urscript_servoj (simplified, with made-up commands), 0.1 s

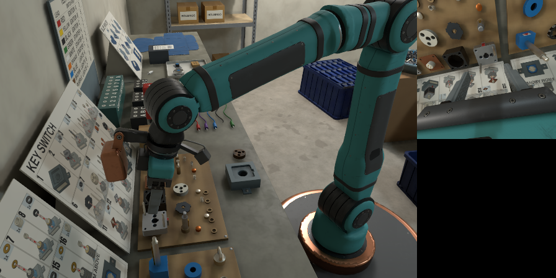R joints -1 -1 105 -5 62 19, 695 -1 115, 23 -7 -97, 27 96 -1, 70. Camera 791 529 596, -34 -77 -54, -91 41 -1
servoj([-0.0255, -0.0143, 1.8367, -0.0874, 1.0818, 0.3266])
rq_move(93)

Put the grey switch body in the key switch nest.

servoj([-0.0283, -0.0118, 1.8641, -0.0935, 1.0362, 0.3352])
